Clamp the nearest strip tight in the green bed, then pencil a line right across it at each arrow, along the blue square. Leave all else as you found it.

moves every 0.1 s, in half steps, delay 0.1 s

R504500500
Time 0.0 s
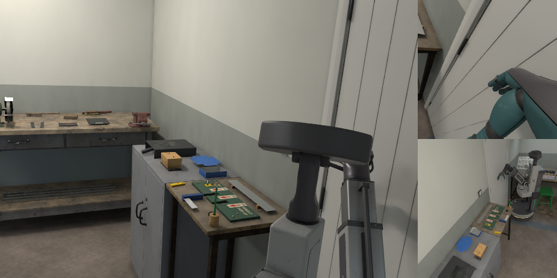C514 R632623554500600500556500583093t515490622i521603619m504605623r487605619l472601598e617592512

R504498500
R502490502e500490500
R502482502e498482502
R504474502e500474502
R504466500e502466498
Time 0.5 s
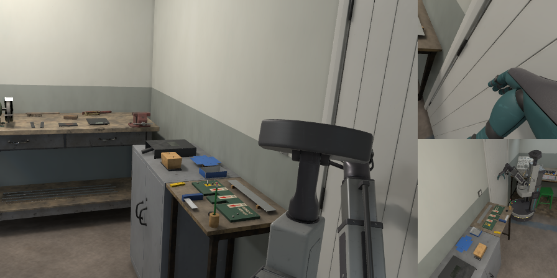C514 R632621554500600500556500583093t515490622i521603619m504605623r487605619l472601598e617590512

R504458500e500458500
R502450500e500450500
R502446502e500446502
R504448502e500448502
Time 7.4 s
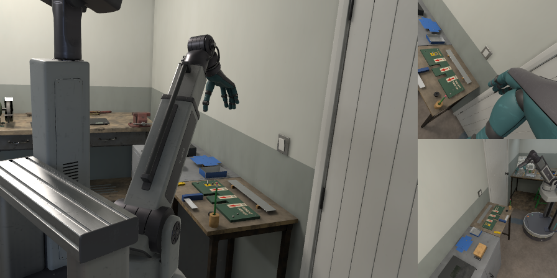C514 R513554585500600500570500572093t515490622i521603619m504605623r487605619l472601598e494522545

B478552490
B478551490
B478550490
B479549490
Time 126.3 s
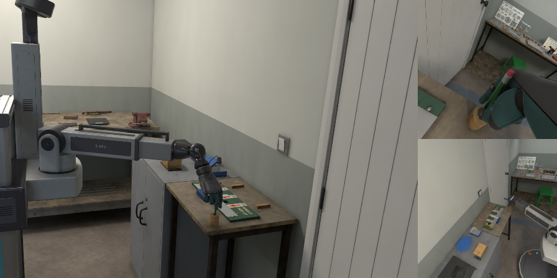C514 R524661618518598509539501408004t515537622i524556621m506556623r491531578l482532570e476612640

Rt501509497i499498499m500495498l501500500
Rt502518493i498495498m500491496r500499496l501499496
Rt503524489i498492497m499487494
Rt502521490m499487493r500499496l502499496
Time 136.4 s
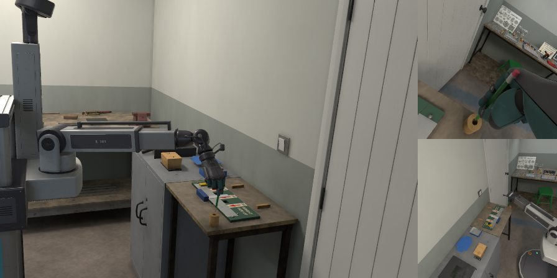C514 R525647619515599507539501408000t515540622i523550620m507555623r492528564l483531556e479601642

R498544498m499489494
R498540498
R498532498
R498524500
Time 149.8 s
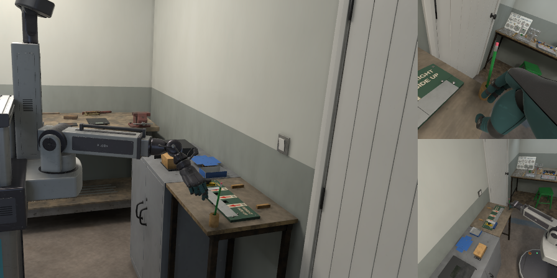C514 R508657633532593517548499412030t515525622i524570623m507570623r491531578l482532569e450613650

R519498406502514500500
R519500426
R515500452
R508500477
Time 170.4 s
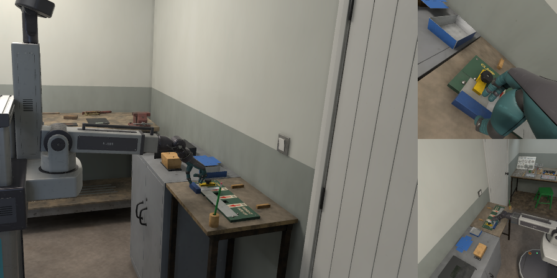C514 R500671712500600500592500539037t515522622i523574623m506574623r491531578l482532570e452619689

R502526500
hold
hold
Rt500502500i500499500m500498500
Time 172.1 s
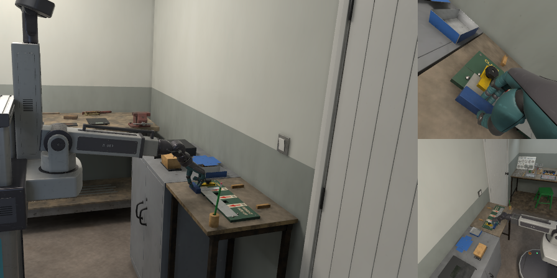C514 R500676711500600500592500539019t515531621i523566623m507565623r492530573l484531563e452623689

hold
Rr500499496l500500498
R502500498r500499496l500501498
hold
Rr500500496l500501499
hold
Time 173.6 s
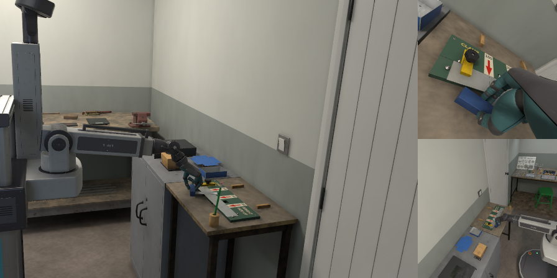C514 R496676702500600500600500497019t515531622i524565623m507566623r492528565l483531557e446623689

R500500460498562500500
R502500462498560500500
R504500461500558500500t503514495m499491497r500501498
R506500461500558500500
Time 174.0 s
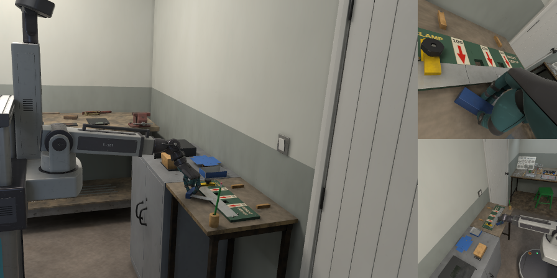C514 R496676693500600500589500455019t514531622i523565623m507566623r492528565l483531557e446623693

R508500461498560500500
R506500463498560500500
R504500463498558500500
R501500466500552500500
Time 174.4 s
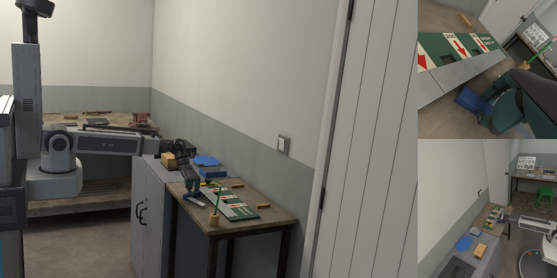C514 R497676685501600500562500422019t515530622i523565623m507565623r492529564l483531557e453623695

R501500472500540502500
R500500480498526502500t502511497i500496499m499494498
R501500490498514500500t501504499i500499500m500498500r500500499
Rt499500500i500501500m500501500r500499500l501500500
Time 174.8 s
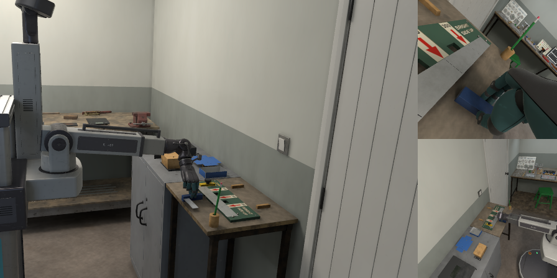C514 R497676680500600500540500408019t515530622i524565623m506565623r492529564l483531557e459623695

Rt500499500r499500500l500500499
Ri500501500m500501500r500501500l499500500
Rt500499500i500501500m500501500r500501500l500500501
Rt500497500i500503500m500503500l500500501
Rt500493500i500506500m500506500r500500503l501500504
Rt500493500i500507500m500506500r499500507l500500504
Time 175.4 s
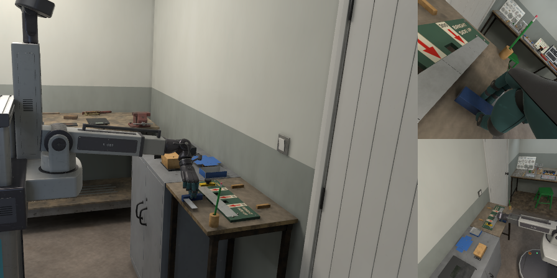C514 R497676680500600499539499408024t515528622i524567623m507568623r492529565l482531557e459624696

Rr499501506l500500509
Ri500502500r499501506
Rr500502507l500501508
Rr500501504l500501506
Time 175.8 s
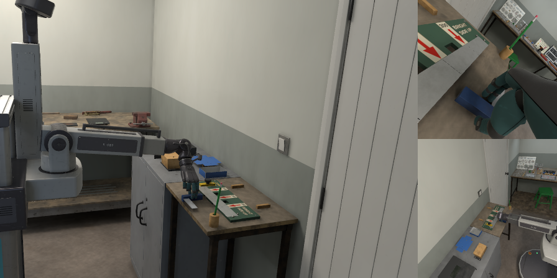C514 R497676680500600499539499408037t515521622i524574623m507573623r491530572l482531564e459624696

Rr500501503l500501504
Rl500501502
Rl500501502
hold
R500498500
R500484500
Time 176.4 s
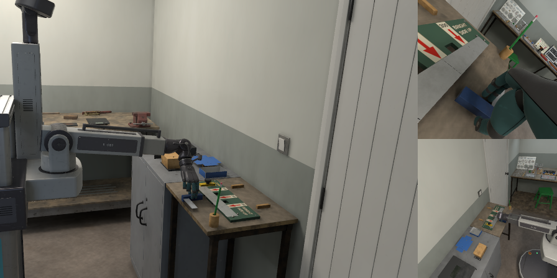C514 R497676680500600499539499408038t515521622i524574623m507574623r491532578l482532570e459624696

R502468500t500499500i500501500m500502500
R500454500t500496500i500505500m500505500
R496444500t500492500i500508500m500508500
R486434505t500490500i500510500m500510500
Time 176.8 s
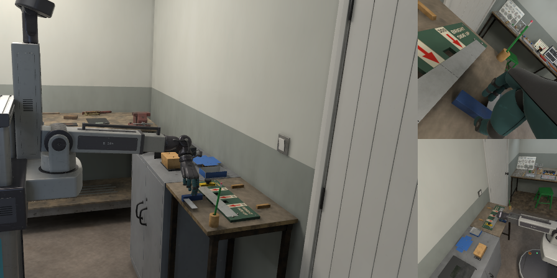C514 R497670680500600499539499408040t515520622i524575623m507576623r491532578l482532570e459619696

R479424508
R473420511
R473422511
R479438510
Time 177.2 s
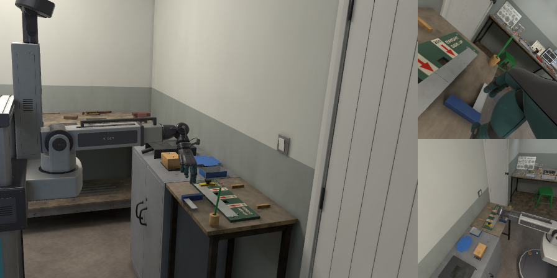C514 R492654682501600499539499408059t515511622i524585623m507585623r491532578l482532570e455606697

R487458507
R494480503500500502500
hold
hold
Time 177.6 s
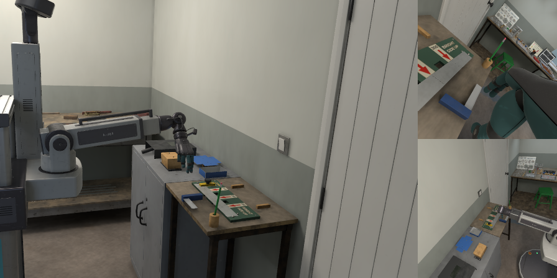C514 R489644684500600500539499408060t515510622i524585623m507585623r491532578l482532570e452598698

hold
hold
hold
hold
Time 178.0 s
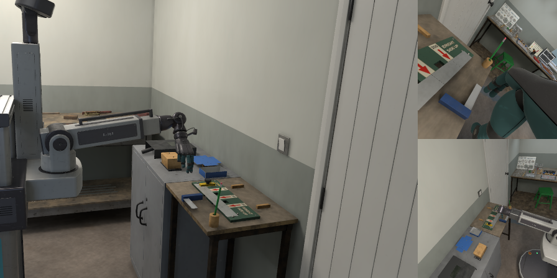C514 R489644683500600500539500408060t515510622i524585623m507585623r491532578l482532570e452598698

hold
hold
hold
hold
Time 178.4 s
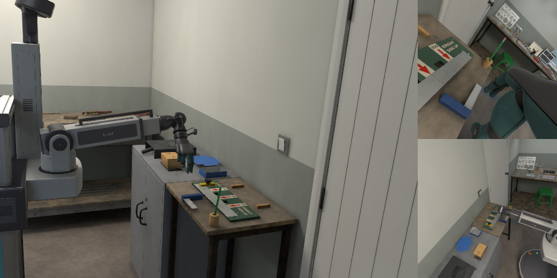C514 R489644683500600500539500408060t515510622i524585623m507585623r491532578l482532570e452598698

done
